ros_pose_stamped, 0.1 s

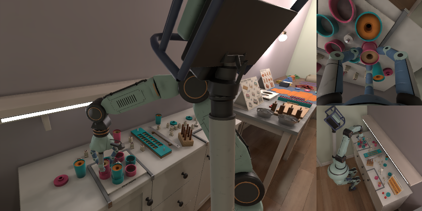R 389 326 77, 1 0 -100, 2 100 0, 39, tips 0 -27 146, 25 14 146, -24 14 146. Base. Camera -148 510 573, 70 -61 -38, -64 -76 5
pose: {position: {x: 0.3890, y: 0.3257, z: 0.0772}, orientation: {x: 0.009, y: 1.000, z: 0.002, w: 0.002}}
gripper: {position: 0.0395}
thumb: {thumb_x: 0.0000, thumb_y: -0.0270, thumb_z: 0.1463}
index: {index_x: 0.0249, index_y: 0.0142, index_z: 0.1463}
middle: {middle_x: -0.0239, middle_y: 0.0139, middle_z: 0.1463}
base: {forward: 0.0000, left: 0.0000, turn_left: 0.000}

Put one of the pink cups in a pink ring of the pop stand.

pose: {position: {x: 0.3887, y: 0.3256, z: 0.0768}, orientation: {x: 0.009, y: 1.000, z: 0.003, w: 0.003}}
gripper: {position: 0.0246}
thumb: {thumb_x: 0.0000, thumb_y: -0.0189, thumb_z: 0.1433}
index: {index_x: 0.0139, index_y: 0.0082, index_z: 0.1423}
middle: {middle_x: -0.0129, middle_y: 0.0089, middle_z: 0.1424}
base: {forward: 0.0000, left: 0.0003, turn_left: 0.000}
